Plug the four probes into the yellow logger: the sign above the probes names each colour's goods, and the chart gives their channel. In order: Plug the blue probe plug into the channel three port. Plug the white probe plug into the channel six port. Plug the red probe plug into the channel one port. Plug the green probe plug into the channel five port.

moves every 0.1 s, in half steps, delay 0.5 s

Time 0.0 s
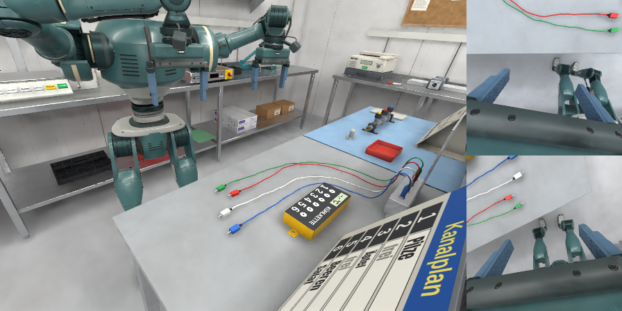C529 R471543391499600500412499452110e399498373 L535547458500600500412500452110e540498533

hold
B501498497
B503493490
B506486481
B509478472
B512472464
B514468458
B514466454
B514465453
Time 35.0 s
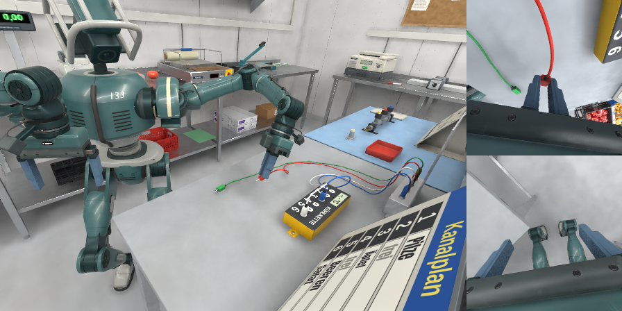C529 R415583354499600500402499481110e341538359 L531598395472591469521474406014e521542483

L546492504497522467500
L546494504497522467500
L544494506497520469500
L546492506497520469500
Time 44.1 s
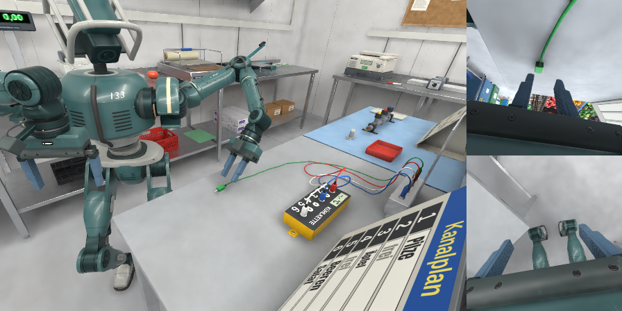C529 R415583354499600501402499481110e341538359 L501606400455573448573497432035e511537496

L495512495500502500500
L490522490500504500497
L492528490500506500500
L495526495500504500497
L498522498
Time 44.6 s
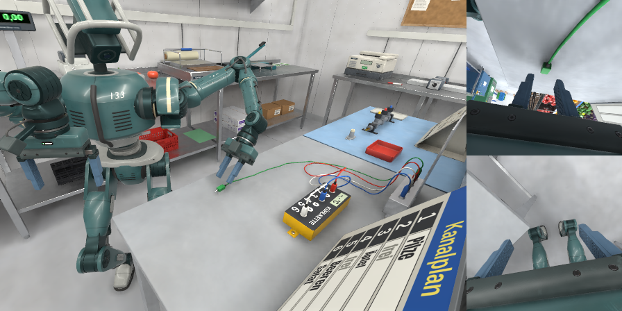C529 R415583354499600501402499481110e341538359 L499607400454571446576500435035e511537497

L500516500
L500510500
hold
hold
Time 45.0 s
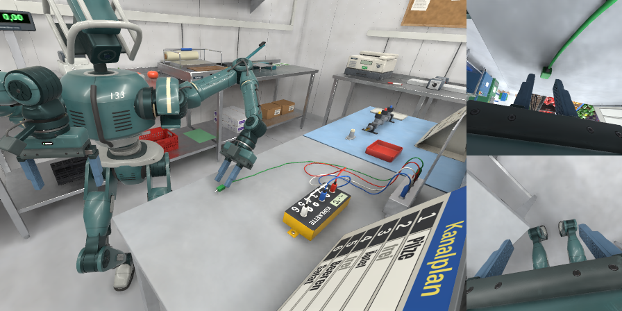C529 R415583354499600501402499481110e341538359 L497612399452571448574500432030e514540494

L498506500500500500470
hold
hold
hold
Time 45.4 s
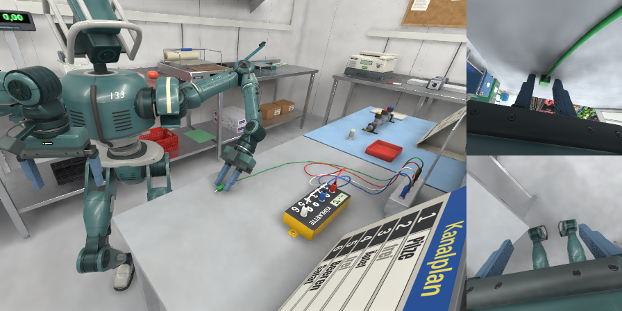C529 R415583354499600500402499481110e341538359 L497614398452570448574500432030e515540493

hold
hold
L505502497501500496500
L514482493500506490500
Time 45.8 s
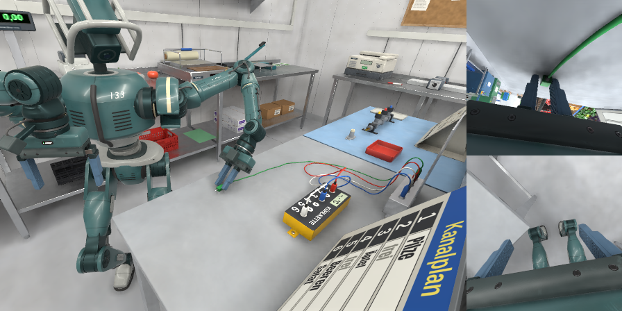C529 R415583355499600500402499481110e341538359 L497614399451570448573501432016e515540494

L523460489500512484500
L529446488499518475500
L536448485501522469500
L538460484501524469500
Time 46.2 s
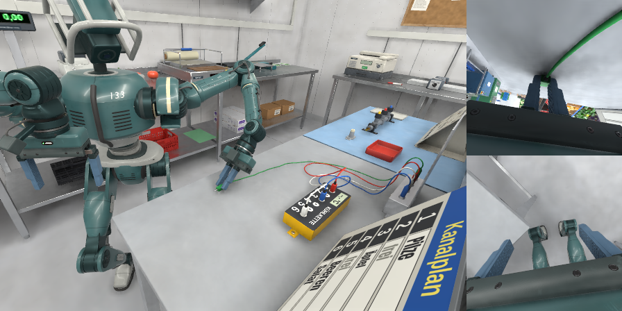C529 R415583355499600500402499481110e341538359 L497614399451570448573500432014e515540494

L538472484501522469500
L538478486499522467500
L538482486499524467500
L538488486499524469500
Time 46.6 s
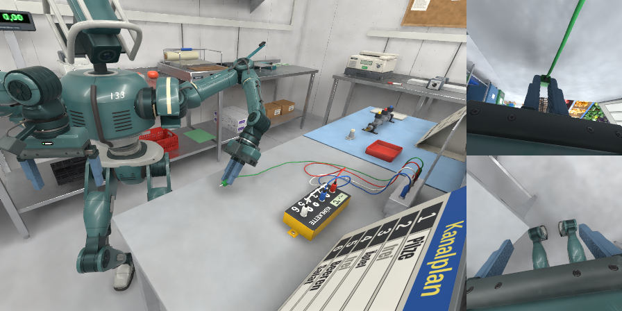C529 R415583354499600500402499481110e341538359 L502606397458577452566490425014e514538493

L536490485501524469500
L536492485501522467500
L536492483499524467500
L538492486499524467500
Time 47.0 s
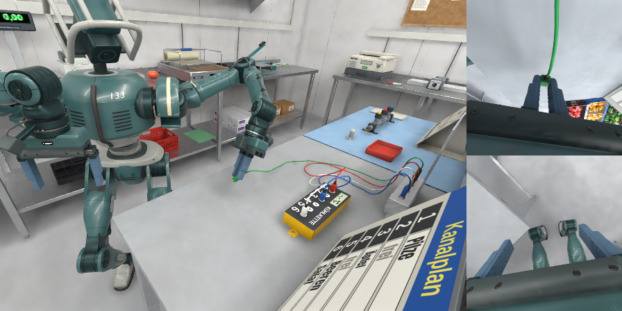C529 R415583354499600500402499481110e341538359 L510600393469586459548477415014e516537489

L538492486501522467500
L536492485501522467500
L536492485499524469500
L538492486499524467500
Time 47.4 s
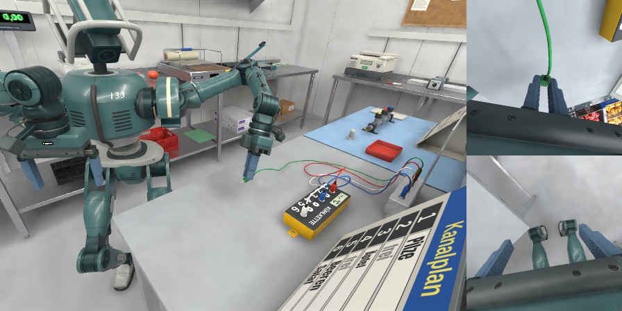C529 R415583354499600500402499481110e341538359 L518598390483591463526468409014e518538485

L536492485501522467500
L536494485501522467500
L536492485499524469500
L536492485499524469500
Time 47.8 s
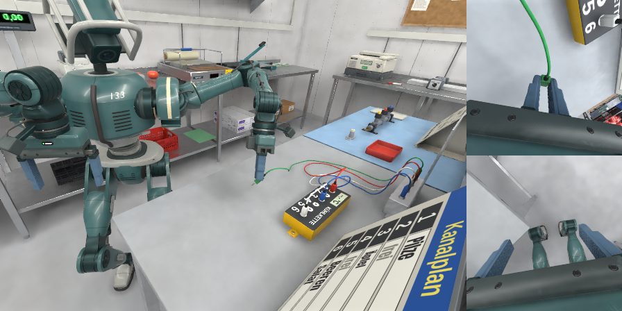C529 R415583354499600501402499481110e341538359 L526596387499594465502465406014e520538482

L538492486501524467500
L538492484501524467500
L538492484499522467500
L538494484499522467500
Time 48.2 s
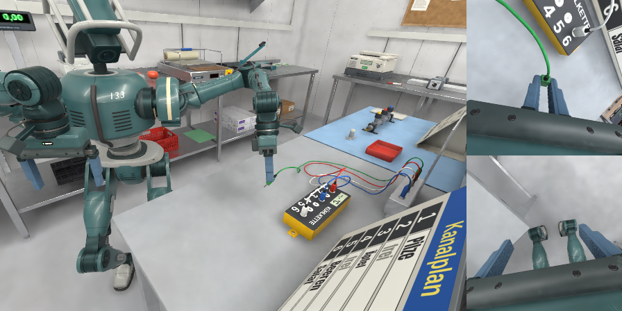C529 R415583354499600501402499481110e341538359 L534595384514592464478467408014e521539479

L539496482499524467500
L542498478501524469500
L542500475501524469500
L544506467500520471500
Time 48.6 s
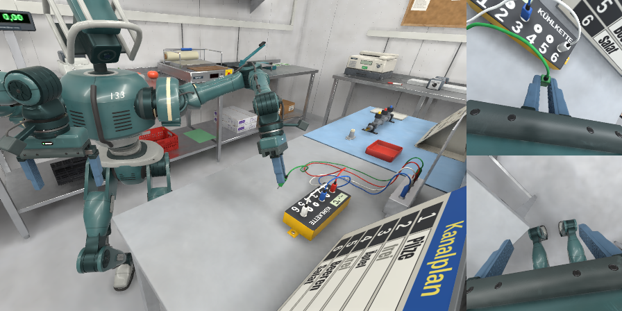C529 R415583354499600501402499481110e341538359 L543593380530586459452476415014e522539478

L544512460500518473500
L536520465500514482500
L524522475499508487500
L511512486
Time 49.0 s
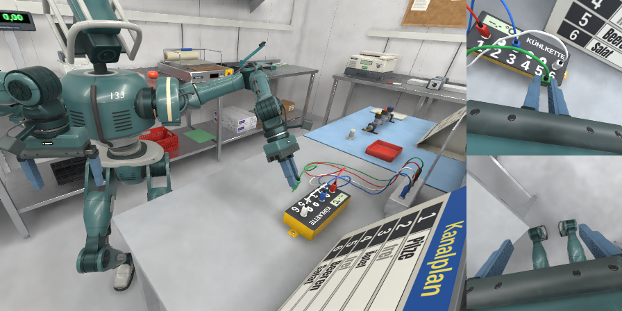C529 R415583354499600500402499481110e341538359 L550592377540579454436488424014e522540477

L503504497
hold
hold
hold
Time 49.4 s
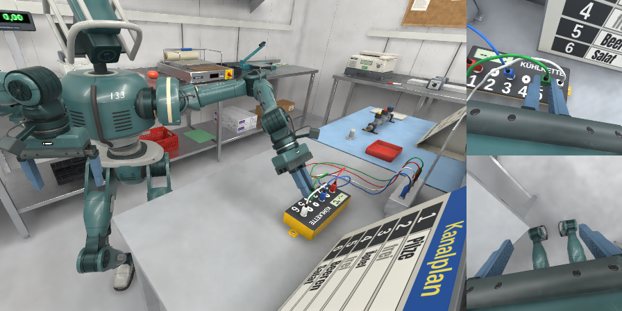C529 R415583354499600501402499481110e341538359 L558595369547572448426499432014e525545472

L500506500
L502512502
L502514502
L500514502
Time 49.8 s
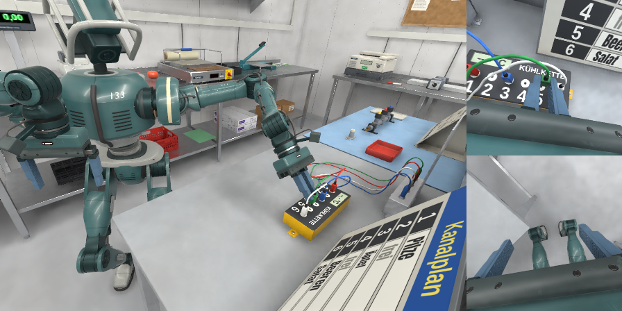C529 R415583354499600501402499481110e341538359 L559596368548571448426500433014e526547471

L498514500
L500514500
hold
hold
hold
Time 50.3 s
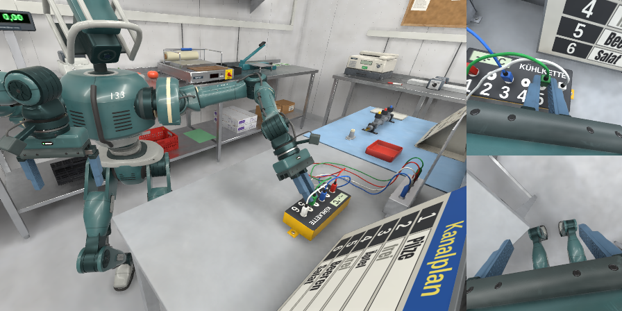C529 R415583354499600501402499481110e341538359 L560598369548571448426500433014e526547471

L500514500
L500524500
L500530500
L500532500
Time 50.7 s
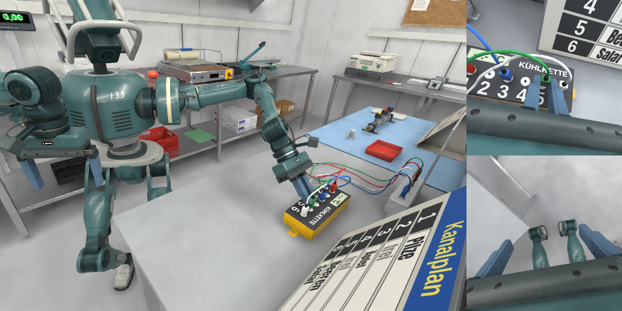C529 R415583354499600500402499481110e341538359 L559600368548570447426500433014e526548471

hold
hold
L500508500
L500498500
L500496500
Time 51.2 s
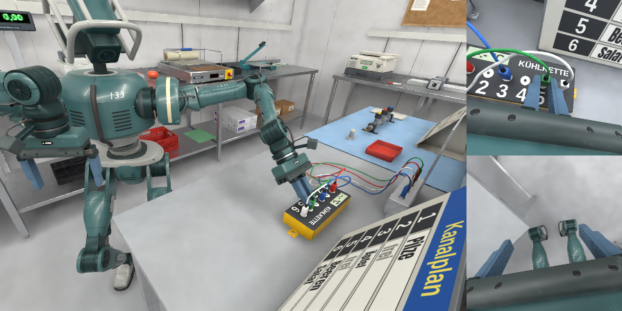C529 R415583355499600500402499481110e341538359 L559601369548569447426500433014e526548471

hold
hold
hold
L500496502500500500510
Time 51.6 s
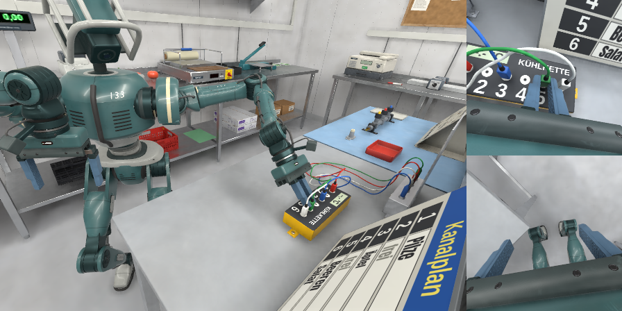C529 R415583354499600500402499481110e341538359 L559603368548570447426500433014e526548471

L500496502500500500509
hold
L500500500
L498498502
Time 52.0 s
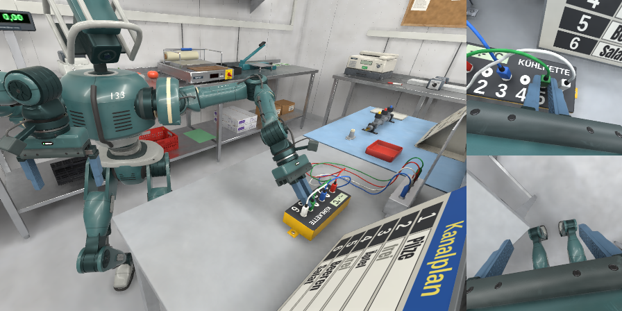C529 R415583354499600501402499481110e341538359 L559603368547571448426500433014e526549471

L486484515
L473466531500500500506
L459448546
L451438555500500500522
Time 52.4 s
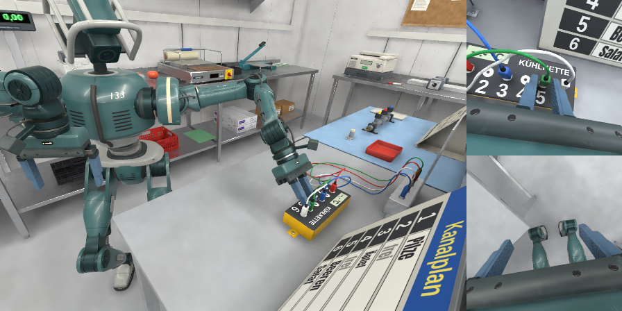C529 R415583354499600500402499481110e341538359 L559602369547571448426500433023e526548471

L449432556
L449430554500500500535
L451432553
L457436548500502500524
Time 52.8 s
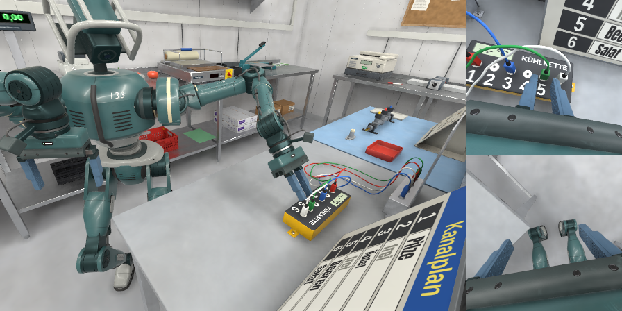C529 R415583354499600501402499481110e341538359 L555597373547571448426500433023e524543474

L468452536
L478468524
L489484512
L495494503
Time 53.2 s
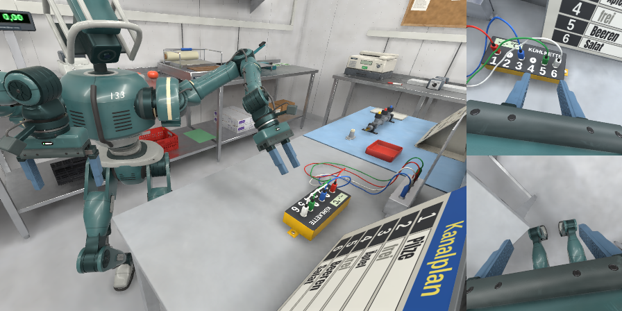C529 R415583354499600501402499481110e341538359 L545583385548570448426500432051e514529485

hold
hold
hold
hold
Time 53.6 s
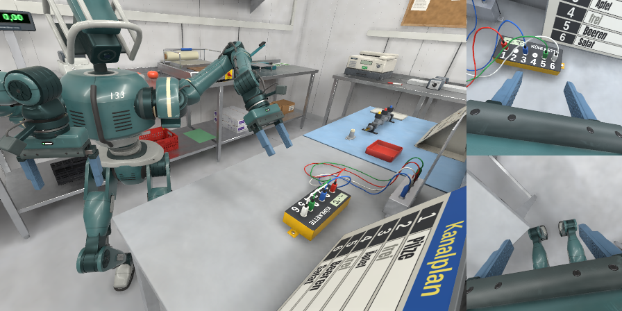C529 R415583354499600501402499481110e341538359 L538573392548570447426500433070e505524495

hold
hold
hold
hold
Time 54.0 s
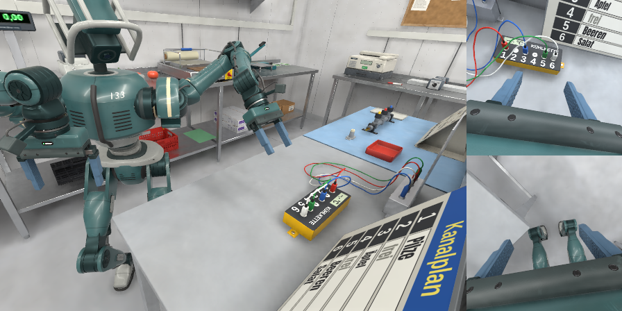C529 R415583354499600501402499481110e341538359 L538573392547570447426500433070e505524495

hold
hold
hold
hold
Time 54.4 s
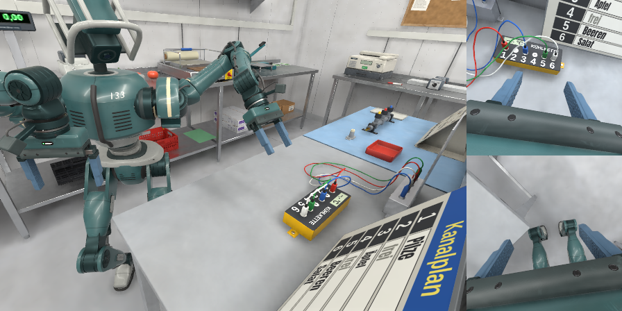C529 R415583354499600501402499481110e341538359 L538573392547570447426500433070e505524495

done
